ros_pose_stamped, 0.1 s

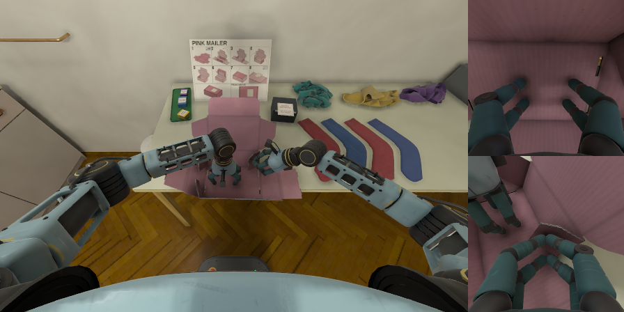R 483 -97 834, 30 61 -73, 90 -44 0, 0, tips 19 -6 130, 19 7 130, -19 8 130, -19 -6 130. L 437 33 797, 0 0 -100, 3 100 0, 62, tips 18 41 131, 19 -37 131, -19 -35 131, -19 35 131. Base. Head 0 54. Camera 123 -1 1390, 58 0 -81, 0 -100 0
right_pose: {position: {x: 0.4825, y: -0.0974, z: 0.8341}, orientation: {x: -0.791, y: -0.491, z: -0.311, w: 0.191}}
right_gripper: {position: 0.0000}
right_thumb: {thumb_x: 0.0185, thumb_y: -0.0064, thumb_z: 0.1299}
right_index: {index_x: 0.0186, index_y: 0.0067, index_z: 0.1303}
right_middle: {middle_x: -0.0186, middle_y: 0.0076, middle_z: 0.1303}
right_ring: {ring_x: -0.0186, ring_y: -0.0055, ring_z: 0.1304}
left_pose: {position: {x: 0.4372, y: 0.0328, z: 0.7969}, orientation: {x: 0.013, y: 1.000, z: 0.000, w: 0.002}}
left_gripper: {position: 0.0623}
left_thumb: {thumb_x: 0.0184, thumb_y: 0.0410, thumb_z: 0.1310}
left_index: {index_x: 0.0186, index_y: -0.0374, index_z: 0.1309}
left_middle: {middle_x: -0.0186, middle_y: -0.0351, middle_z: 0.1308}
left_ring: {ring_x: -0.0186, ring_y: 0.0351, ring_z: 0.1307}
base: {forward: 0.0000, left: 0.0000, turn_left: 0.000}
head: {pan: -0.002, tilt: 0.950}

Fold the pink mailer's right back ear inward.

right_pose: {position: {x: 0.4837, y: -0.0970, z: 0.8335}, orientation: {x: -0.791, y: -0.491, z: -0.310, w: 0.191}}
right_thumb: {thumb_x: 0.0185, thumb_y: -0.0040, thumb_z: 0.1296}
right_index: {index_x: 0.0186, index_y: 0.0032, index_z: 0.1289}
right_middle: {middle_x: -0.0186, middle_y: 0.0044, middle_z: 0.1289}
right_ring: {ring_x: -0.0186, ring_y: -0.0018, ring_z: 0.1291}
left_pose: {position: {x: 0.4372, y: 0.0339, z: 0.7879}, orientation: {x: 0.012, y: 1.000, z: 0.001, w: 0.002}}
left_gripper: {position: 0.0385}
left_thumb: {thumb_x: 0.0184, thumb_y: 0.0293, thumb_z: 0.1301}
left_index: {index_x: 0.0186, index_y: -0.0219, index_z: 0.1294}
left_middle: {middle_x: -0.0186, middle_y: -0.0217, middle_z: 0.1293}
left_ring: {ring_x: -0.0186, ring_y: 0.0215, ring_z: 0.1292}
